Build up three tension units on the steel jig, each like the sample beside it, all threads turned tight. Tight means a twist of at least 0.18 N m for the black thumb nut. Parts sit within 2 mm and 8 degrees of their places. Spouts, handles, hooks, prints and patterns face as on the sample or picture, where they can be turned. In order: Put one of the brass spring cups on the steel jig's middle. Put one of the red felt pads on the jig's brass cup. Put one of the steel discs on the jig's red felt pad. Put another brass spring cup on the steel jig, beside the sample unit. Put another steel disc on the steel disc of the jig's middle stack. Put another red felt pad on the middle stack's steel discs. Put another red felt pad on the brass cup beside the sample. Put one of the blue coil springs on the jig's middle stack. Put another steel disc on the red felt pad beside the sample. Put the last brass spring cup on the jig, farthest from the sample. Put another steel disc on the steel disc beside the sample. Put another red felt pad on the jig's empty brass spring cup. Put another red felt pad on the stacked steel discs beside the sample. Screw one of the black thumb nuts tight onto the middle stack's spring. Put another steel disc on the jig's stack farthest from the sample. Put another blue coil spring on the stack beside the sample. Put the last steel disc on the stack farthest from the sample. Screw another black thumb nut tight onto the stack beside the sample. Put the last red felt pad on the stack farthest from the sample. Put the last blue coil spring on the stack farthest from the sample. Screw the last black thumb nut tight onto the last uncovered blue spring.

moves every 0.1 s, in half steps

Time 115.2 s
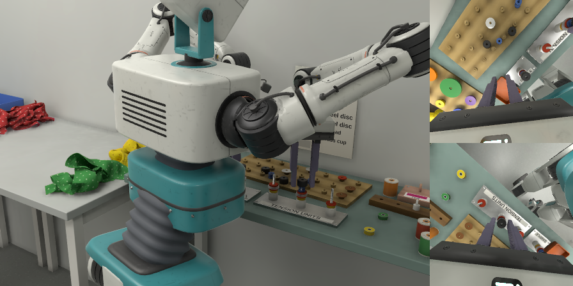C519 R555629544500600500400500493035e591534484 L513627586500600500523500403026e464535636

R500500500500386500500
R500500500500384500500e511520496
R500500500500384500500
R500500500500384500500
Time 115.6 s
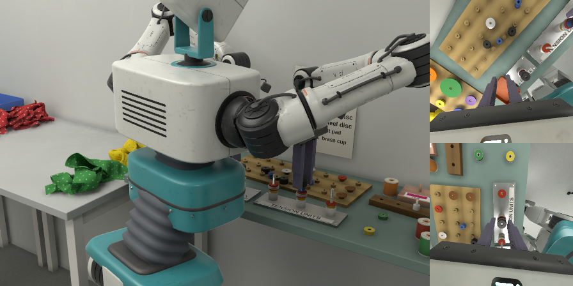C519 R555629544500600500441500419035e594539483 L513627586500600500523500403026e463535636

R500500500500384500500e507516498
R500500500500386500500
R500500500500386500500
R500500500500384500500e506516499
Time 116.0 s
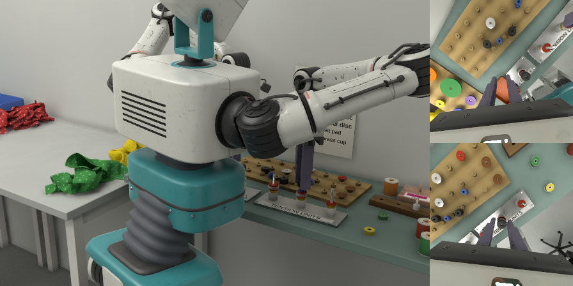C519 R555629544500600500524500403035e595544483 L513627586500600500523500403026e463535636

R500500500500384500500
R498500500500384500500e506514499
R500500500500384500500
R500500498500386498500e504512499
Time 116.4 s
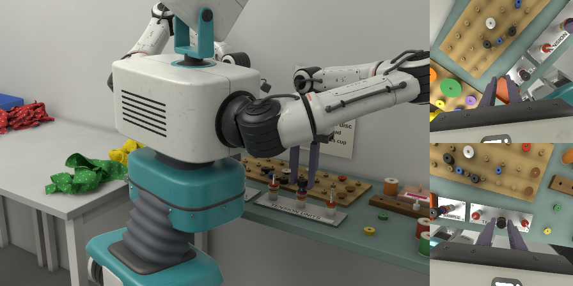C519 R555629544500600500590500457035e597547483 L513627586500600500523500403026e464535636

R500500500500386498500
R500500500500392500480
R500502500500432500500e502508500
hold
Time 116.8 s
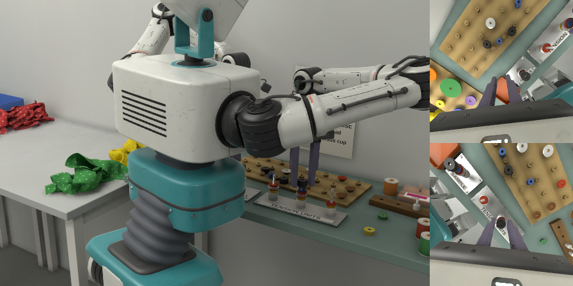C519 R555629544500600500598500518035e597550483 L513627586500600500523500403026e464535636

R500500500
hold
hold
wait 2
R502500500500544500500
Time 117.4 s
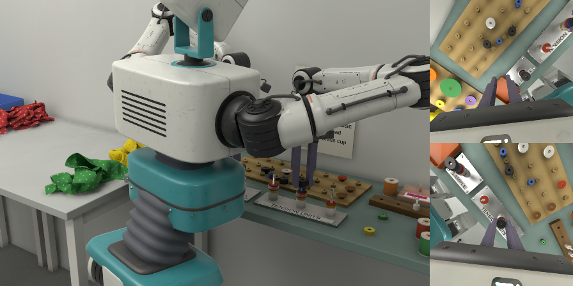C519 R555629544500600500598500517024e597550483 L513627586500600500523500403026e464535636

R502500500500588500500e496486499
R500500500500604502500
R500500500500606502500
R500500500500606502500e493484502
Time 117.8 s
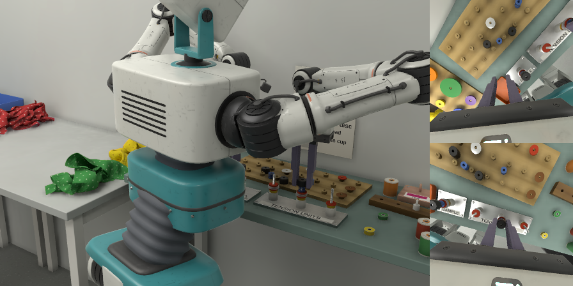C519 R555629544500600500585500448024e597547483 L513627586500600500523500403026e464535636

R500500500500604502500
R500500500500604500500
R500500502500604500500
R500500502502604500500e494482499
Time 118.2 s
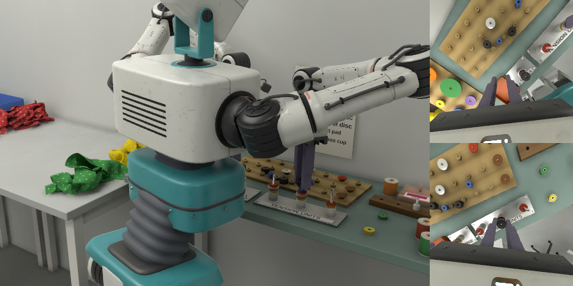C519 R555629543500600500523500403024e596544483 L513627586500600500523500403026e464535636

R500500502502604500500
R500500502502604500500
R500500502502604500500e492482500
R500500502502604500500
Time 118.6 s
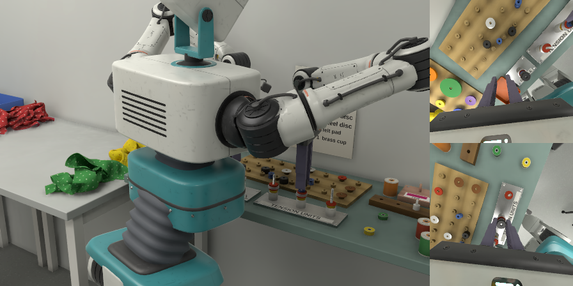C519 R555629543500600500447500415024e594540483 L513627586500600500523500403026e464535636

R500500502502606500500
R500500502502606500500e490480500
R500500502500602500500
R501500502500588500500
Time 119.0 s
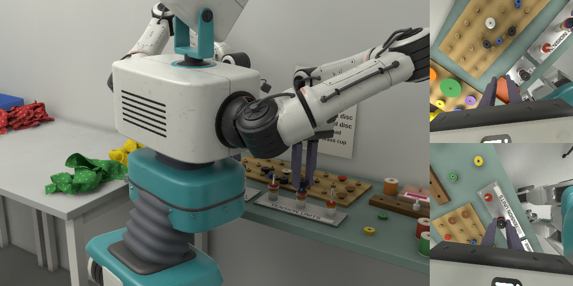C519 R555629543500600500403500477025e592536484 L513627586500600500523500403026e464535636

R501500502500574500500e491482502
R502500500500568500500
R502500500500566500500
R500500500500558500500
